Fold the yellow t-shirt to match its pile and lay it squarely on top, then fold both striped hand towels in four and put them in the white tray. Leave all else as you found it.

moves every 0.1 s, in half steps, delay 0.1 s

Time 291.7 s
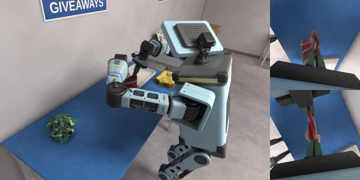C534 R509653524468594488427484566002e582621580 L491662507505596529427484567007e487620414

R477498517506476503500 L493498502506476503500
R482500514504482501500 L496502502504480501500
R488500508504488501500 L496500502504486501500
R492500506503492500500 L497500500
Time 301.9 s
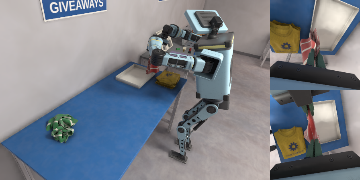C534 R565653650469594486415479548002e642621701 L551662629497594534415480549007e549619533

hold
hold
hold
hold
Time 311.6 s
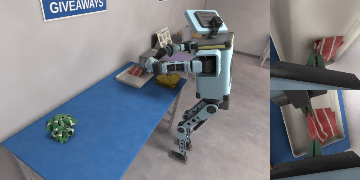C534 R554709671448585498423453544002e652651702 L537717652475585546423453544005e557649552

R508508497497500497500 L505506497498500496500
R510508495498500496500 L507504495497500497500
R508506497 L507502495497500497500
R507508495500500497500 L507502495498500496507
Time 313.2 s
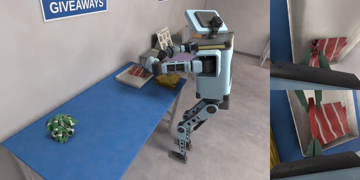C534 R560717668455589494419463546002e654653702 L542715648481588543420461546025e556647549

R501506499497500497500 L507492495
R501506499498500496500 L505492494499500499500
R501504499 L504492496
R500502500499500499500 L503494497
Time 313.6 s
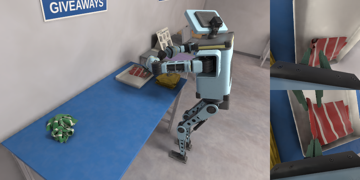C534 R560718668457590493418465546002e653654701 L544713647482589542420462546028e555646548

R501502501
hold
hold
hold
L501500499500500497500
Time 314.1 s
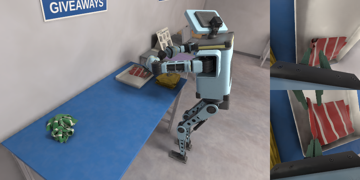C534 R560718668458590492418466547002e653654701 L544712647482589542420462546028e555646548

R501500499 L504502498498500496500
R503500497500500497500 L507502495497500495500
R504500498498500496500 L512502495495500493500
R504500498498500496506 L511500494497500492500
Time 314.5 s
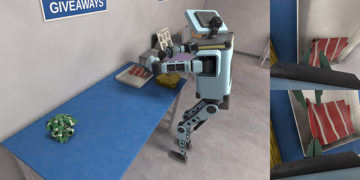C534 R560718667459591492418467547002e653654701 L545713646486591540418466547028e555646548

R504500498498500496500 L512500495497500492500
R503498497498500496500 L512502492495500493500
R503494497497500495513 L512500492495500493500e499492501
R504492498497500495500 L511498494495500493500
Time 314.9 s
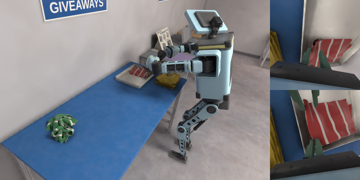C534 R561718667462592490417471547020e652653701 L548713645491592537417472548028e555646548

R504490498495500493500 L510494495497500495500
R504490498 L510496495497500495500
R503488497497500495500 L508494494498500496500
R504490498 L508496494498500496500
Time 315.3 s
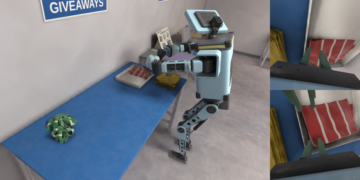C534 R562716667465593488416474548020e652652701 L550712644494593535416476548028e555645548

R505490497498500496500 L507496495
R507490498497500497503 L507494495499500499500
R506490500497500497500 L507492495499500499500
R507490498 L507494495
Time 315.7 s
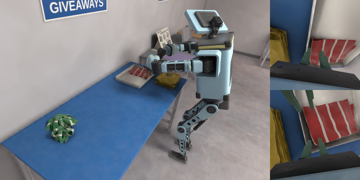C534 R563713666468594486415478548023e652651702 L551710642496594534415478548028e554644547

R505490497500500497500 L504494496499500499500
R506492500 L503494497
R504494498 L503494497
hold
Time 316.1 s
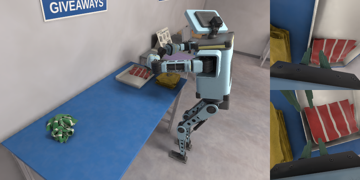C534 R564712666469594486415479549023e652650702 L552709642496594534415479549028e554644546

hold
hold
R503494500 L501494499
R508486500500500500506 L503486494500500500504
R516470501 L504472487
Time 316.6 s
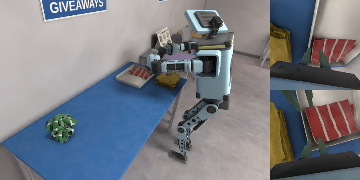C534 R565710666469594486415479549027e653649703 L552708641496594534415479549028e554643545

R520458502500500500507 L505460483500500500508
R521452503 L506454481
R523454502500500500505e517472517 L507456480500500500503
R523454502 L507454480
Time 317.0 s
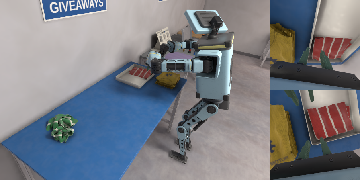C534 R570701666469594486415479549039e657645706 L554699637496594534415479549039e552638541

R523454502 L506456481
R518468500 L506468487
R510478501 L504480493e495484493
R504490501 L501492496
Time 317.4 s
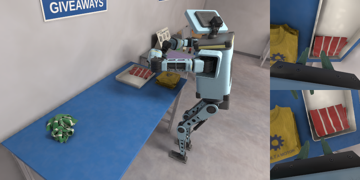C534 R573693666469594486415479549039e659642708 L555692634496594534415479549039e551635538

hold
hold
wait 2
B500501500
B500502500
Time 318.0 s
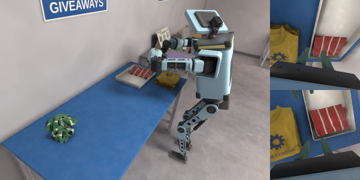C534 R573693666469594486415479549039e659641709 L555691634496594534415479549039e550634537

L500500500 B500504500
B500506500
B500507500
B500509500
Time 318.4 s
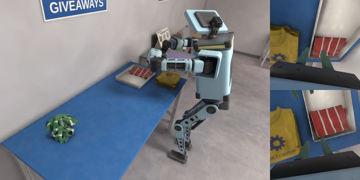C534 R573693665469594486415479549039e659641708 L554691632496594534415479549039e549634536

B500510500
B500512500
B500513500
B500515500
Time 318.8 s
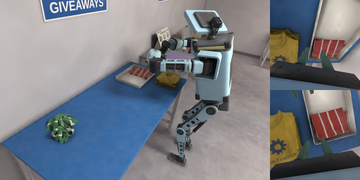C534 R570693661469594486415479549039e656641704 L552691628496594534415479549039e547634532

B500517500
B500518500
B500519500
B500521500
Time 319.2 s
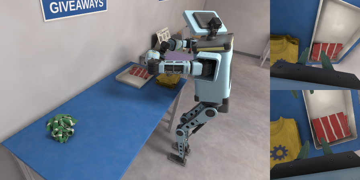C534 R566693653469594486415479549039e652641696 L548691621496594534415479549039e543634525

B500522500
B500524500
B500525499
B500526499
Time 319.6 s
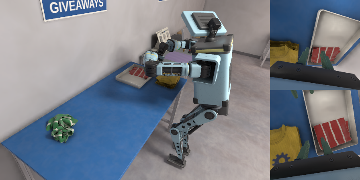C534 R562693646469594486415479549039e648641689 L543691613496594534415479549039e539634518

B500527500
B499529500
B499530500
B500531500
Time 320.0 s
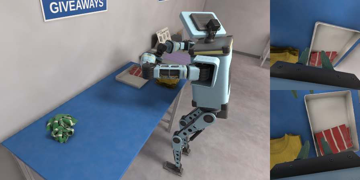C534 R556693636469594486415479549039e643641679 L538691603496594534415479549039e534634508

B500532500
B500533500
B500534500
B500535500
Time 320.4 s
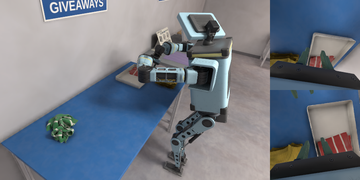C534 R549693623469594486415479549039e636641667 L531691591496594534415479549039e527634496

B500536500
B500537500
B500537499
B500538499
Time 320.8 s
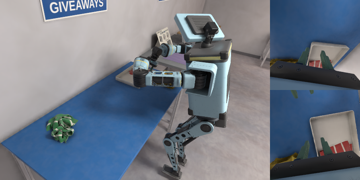C534 R541693608469594486415479549039e627641650 L522691575496594534415479549039e517634479

B500539500
B500540500
B500540500
B500540500
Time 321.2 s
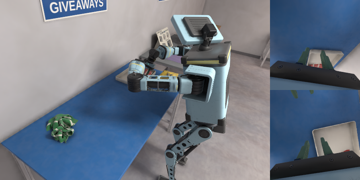C534 R534693595469594486415479549039e621641639 L515691563496594534415479549039e511634468

B499540500
B499541500
B500542500
B500542500
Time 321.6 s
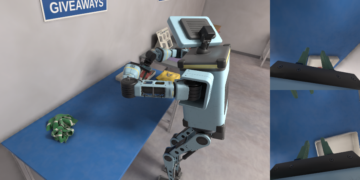C534 R525693580469594486415479549039e612641624 L507691547496594534415479549039e503634453

B500541499
B500541499
B500542500
B500542500
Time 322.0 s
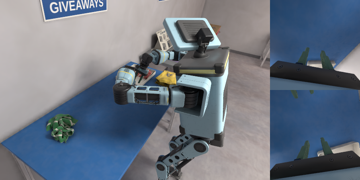C534 R517693565469594486415479549039e604641609 L498691532496594534415479549039e494634438

B500542500
B500541500
B500541500
B500541500
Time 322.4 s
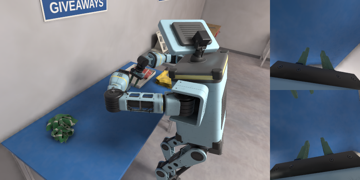C534 R507693547469594486415479549039e593641589 L488691514496594534415479549039e483634418

B500541500
B499540500
B499540499
B500539499
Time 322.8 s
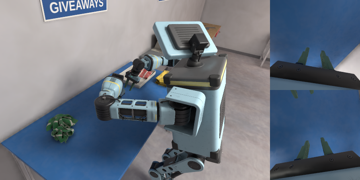C534 R498693532469594486415479549039e584641574 L479691499496594534415479549039e474634403

B500538500
B500538500
B500537500
B500536500
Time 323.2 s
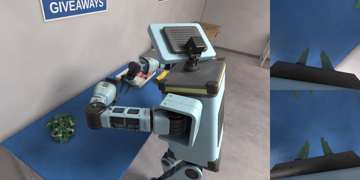C534 R490693518469594487416479549039e576641560 L471691485496594534416479549039e466634389

B500536500
B500535500
B500534500
B500533500
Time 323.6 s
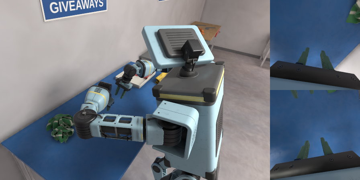C534 R483693505469594487416479549039e569641547 L464691472496594534416479549039e459634376

B500532499
B500530499
B500529500
B500528500
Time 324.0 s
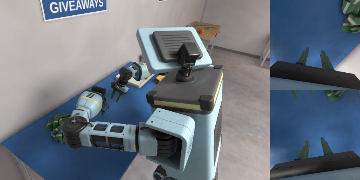C534 R476693493469594487416479549039e562641535 L457691461496594534416479549039e452634365

B500527500
B500526500
B499525500
B499523500
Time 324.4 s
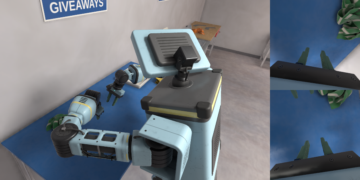C534 R471693483469594487416479549039e557641525 L452691451496594534416479549039e446634355

B500521500
B500520500
B500519500
B500518500
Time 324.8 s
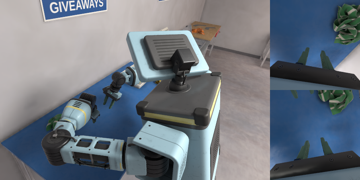C534 R467693477469594487416479549039e554641520 L448691444496594534416479549039e443634349

B500516500
B500514500
B500513500
B500512500
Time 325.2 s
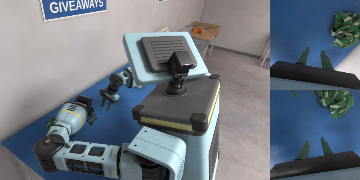C534 R463693470469594487416479549039e549641512 L444691438496594534416479549039e439634342

B500510500
B500508500
B500506500
B500505500
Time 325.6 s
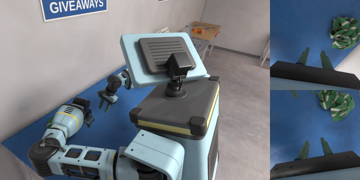C534 R462693467469594487416479549039e548641510 L443691435496594534416479549039e437634339

hold
B500502500
hold
hold
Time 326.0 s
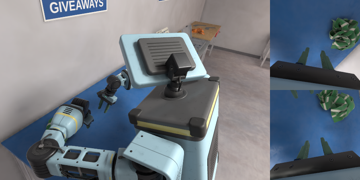C534 R461693466469594487416479549039e547641508 L442691434496594534416479549039e437634338

hold
R493500502501500501500 L494500497499500501500
R485502502504500501503 L485502492497500503503
R471504506507502501500 L472504486496498504500
R457504509510504501500 L461508478495496506500
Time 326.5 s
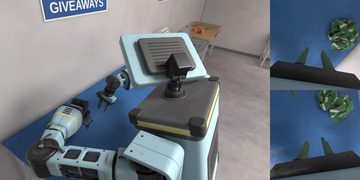C534 R458693467468594489416477549042e544641507 L439691432494594532416478549042e437634337

R441506512514504502500 L443510471492496509500
R427508515519504503504 L432512466489496512504
R422508516519504503500 L427512462489496512500
R422508516519504503500 L426512460491494513500
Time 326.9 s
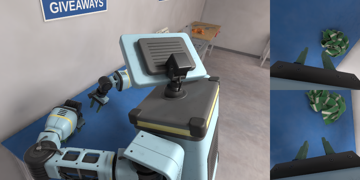C534 R445694470467594500417471548046e536641502 L428693426487596526416475548046e436633335

R423508517520506502500 L426512460489494515500e498490487
R424508516519506503504 L431510463488496513503e498488493
R434506514517504505500 L440508468491496510500
R450506511514502502500 L452508476493496507500
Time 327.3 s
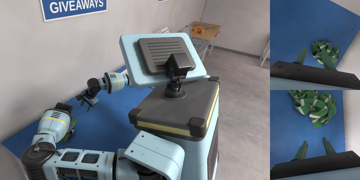C534 R429696473466593513420463547050e523640491 L412696418477596519417471547049e436631332

R465502509509502502500 L467506483495498506500
R479502505506502503500 L482504490
R490502502 L493502496
hold
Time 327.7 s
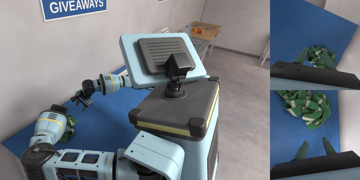C534 R422697475465591520421460545050e516639484 L406697415474595515417470547049e436632331

hold
hold
R500500500501498499500 L501500501500498500500
R500500500503494500500 L501502501500494500500
R500500500506488500500 L503502503501490499500
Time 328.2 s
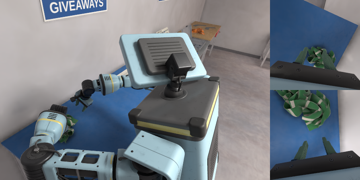C534 R422697475465591520420459544050e516639484 L406697415474595515417470546049e436632332

R500502500508482497500 L505504507503486497500
R499504499510476495500 L505506510501482496500
R497506497512472495500e497490500 L505510510503478494497
R497506497514470496500 L506510511503476494500
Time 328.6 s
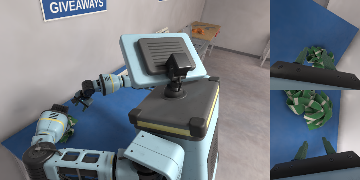C534 R422698474464591521414459529050e516638484 L407698417475596513411471536049e436633334

R497506497515468495500 L508510509503476494500
R497508500514468494500 L508510509504476493500
R496510499512470495497 L508512509504476493500
R496512499512470495497 L505512510503476494500
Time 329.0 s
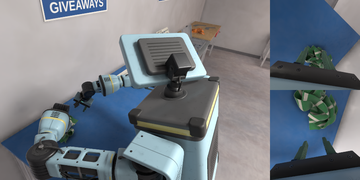C534 R422699474463590521408460507050e515638484 L408700419477597511405475521046e437635337

R496514496515470495500 L505512510503476494497e504502517
R494514497515470495500 L506514511504476493500
R496512499514472494500 L505514510504476493500
R496514499512472495500 L506516508503476494500
